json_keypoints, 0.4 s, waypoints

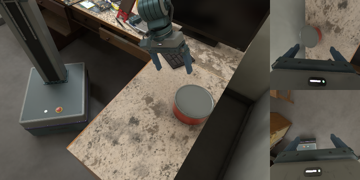R 725 -240 139, 0 0 -100, 0 -100 0, 110. L 492 663 176, 33 33 -88, -63 -62 -47, 110. Camera 886 473 642, -57 9 -82, 15 99 1
{"right": {"points": [724.8, -240.3, 258.8, 724.5, -175.5, 138.7, 724.6, -305.5, 138.9]}, "left": {"points": [452.2, 622.5, 282.0, 451.4, 622.3, 145.6, 532.6, 703.1, 206.8]}}

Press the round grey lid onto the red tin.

{"right": {"points": [724.8, -239.5, 258.8, 724.7, -174.6, 138.8, 724.8, -304.6, 138.9]}, "left": {"points": [452.8, 623.8, 281.3, 451.5, 622.9, 144.8, 533.0, 704.0, 205.5]}}
